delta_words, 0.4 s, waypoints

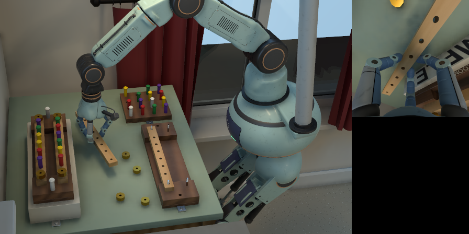R -210 1101 1390, 0 100 0, -88 -1 -47, 32, tips 0 -28 146, 18 12 145, -18 12 145. Base. Camera 1155, 3 59 81, 100 -5 0

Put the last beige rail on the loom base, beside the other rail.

R right 84 up 21 near 22 cw 5 close 15t500508497i499494499m501494499 B500500500
